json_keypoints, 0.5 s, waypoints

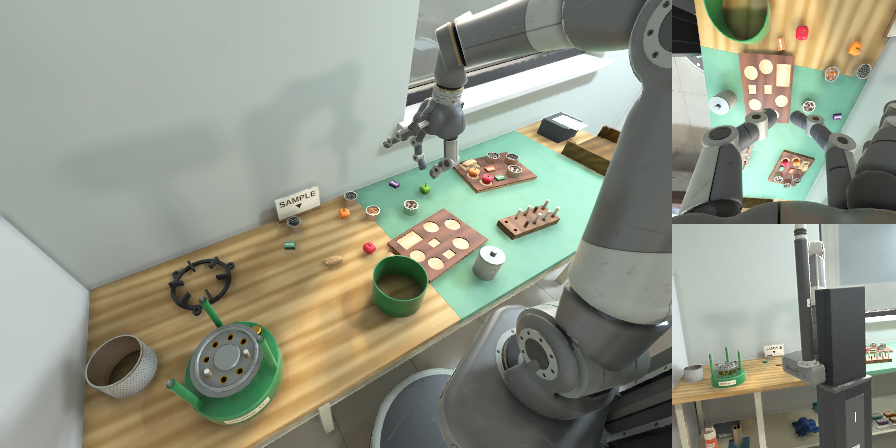R 452 -274 303, 3 0 -100, 98 -22 3, 17, tips 0 -22 176, 30 125 156, 0 19 178, -30 124 157. Camera 184 353 767, 48 -50 -72, -74 -67 -4
{"arm": {"points": [448.4, -273.5, 422.6, 433.4, -269.5, 302.2, 469.7, -277.5, 303.1], "thumb": [0.0, -21.6, 176.1], "index": [30.3, 125.1, 156.5], "middle": [0.0, 18.9, 178.1], "ring": [-30.3, 124.4, 156.9]}}

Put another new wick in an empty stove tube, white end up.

{"arm": {"points": [345.2, -440.9, 422.8, 328.2, -436.1, 302.6, 363.8, -445.7, 302.9], "thumb": [0.0, -20.6, 175.5], "index": [30.3, 125.5, 155.9], "middle": [0.0, 18.8, 178.1], "ring": [-30.3, 124.4, 157.7]}}
